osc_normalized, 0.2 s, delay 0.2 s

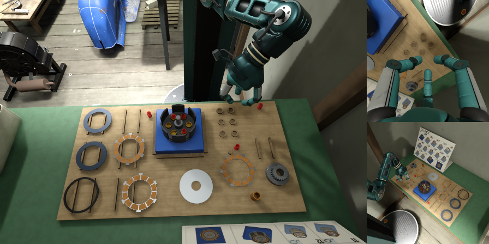R 337 161 941, -1 5 -100, -56 83 4, 30, tips 0 -23 153, 20 12 153, -20 12 152. Base. Camera 715 92 1450, -45 -12 -89, -24 97 -1

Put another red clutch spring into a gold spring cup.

[-0.106, 0.207, -0.097, 0.010, -0.025, 0.088, 0.60, 0.000, 0.000, 0.000, 0.000, 0.000, 0.000, 0.000, 0.000, 0.000, 0.000, 0.000, 0.000]
